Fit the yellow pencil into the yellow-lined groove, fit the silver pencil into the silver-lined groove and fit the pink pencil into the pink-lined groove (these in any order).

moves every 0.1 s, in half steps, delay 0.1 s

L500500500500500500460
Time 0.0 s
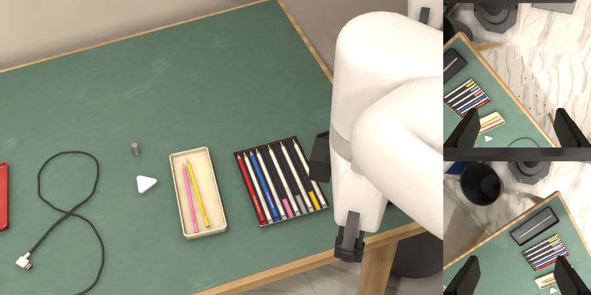C549 R564645423500600500468500405089e663588460 L526645341500600500468500405089e591592258

R508500507 L495502504500496500460
R521500517 L488506512500488500460
R540500534 L474514525500476500460
R557500549 L458524539500462500460
R570500561 L446532551500450500470
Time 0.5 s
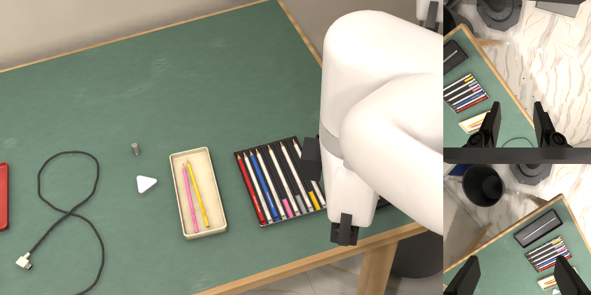C549 R572645430500600500468500405089e670590465 L520648346500600500486500401017e591589265

R576500564 L437536560500442500500
R565500556 L434538563501438502500
R550500543 L432540562501436502500
R530500526 L432542562501436502500
R514500511 L430544563501436502500
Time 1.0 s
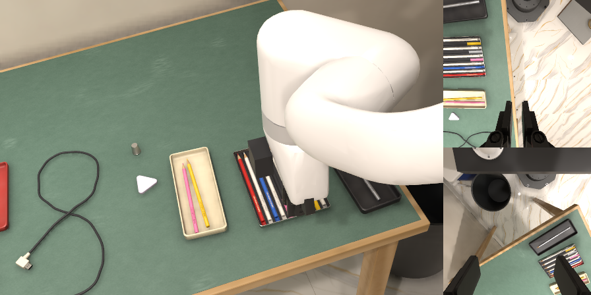C549 R584644441499600500468500405089e684599472 L504657362500600499537499407012e589586294

L432544564503436501500
R500500500 L433546561503436501500
L433548561503436501500
L436552562501436502500e464558604
R500500500 L436552562501436502500
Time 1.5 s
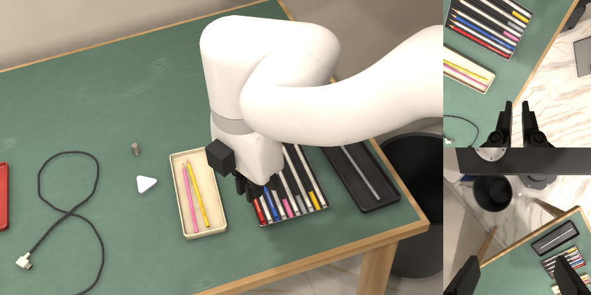C549 R585645441500600500468500405089e685599472 L490668375500600500576500435012e583595322

L437554560501436502500
L438558557503436501500
L442564555502436499500
L447570553502436499500
L449574547501436502500
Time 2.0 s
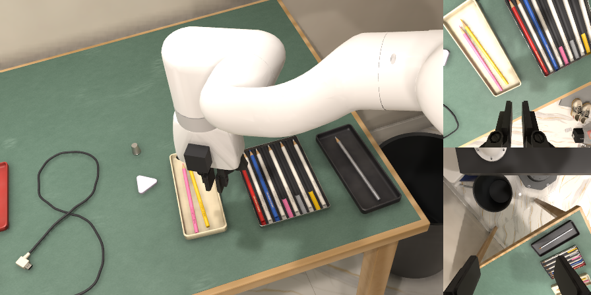C549 R585645441500600500468500405089e685599472 L476682389501600500598499482012e570613338

L459576541501440502500
L468576532501444502500
L480564518503456501500
L491544509503470501500e493528514
L498522505503484501500
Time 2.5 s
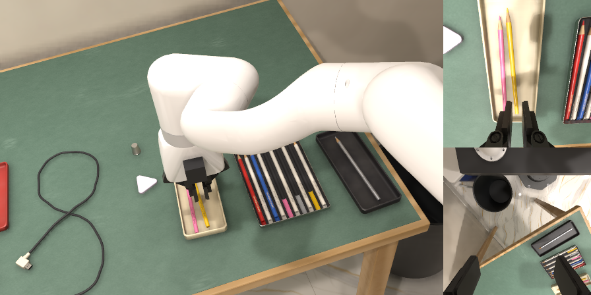C549 R585645441500600500468500405089e685599472 L469698395500600500597500525012e562626343

L502510504
hold
hold
L500500500
L498504501
L496522502
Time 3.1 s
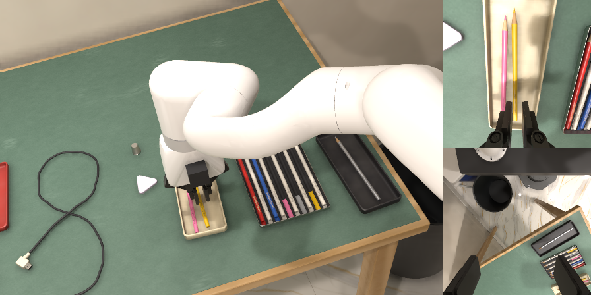C549 R585645441500600500468500405089e684599472 L470699396500600500597500526012e563627344

L495540504
L497542503499500498500
L499528503
L498514501
L500512500
